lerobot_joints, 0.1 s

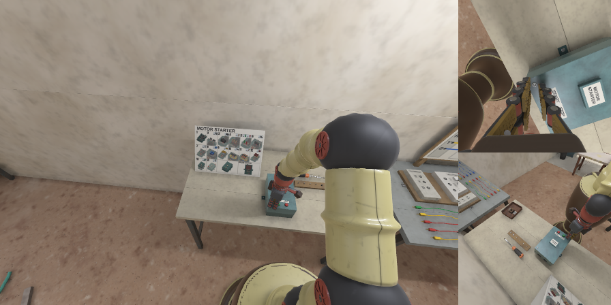R joints 9 5 42 108 1 26 -68, 453 -62 123, -1 0 -100, 86 -52 -1, 14. Torso joints 262. Base. Camera 55 185 972, 66 -4 -75, -6 -100 0
{"j1.pos": 8.6, "j2.pos": 5.3, "j3.pos": 41.8, "j4.pos": 107.5, "j5.pos": 0.5, "j6.pos": 25.8, "j7.pos": -67.9, "grip.pos": 11, "t1.pos": 261.9, "forward.pos": 0.0, "left.pos": 0.0, "turn_left.pos": 0.0}

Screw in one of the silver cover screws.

{"j1.pos": 8.5, "j2.pos": 5.5, "j3.pos": 41.9, "j4.pos": 107.2, "j5.pos": 0.1, "j6.pos": 25.5, "j7.pos": -97.0, "grip.pos": 11, "t1.pos": 261.9, "forward.pos": 0.0, "left.pos": 0.0, "turn_left.pos": 0.0}
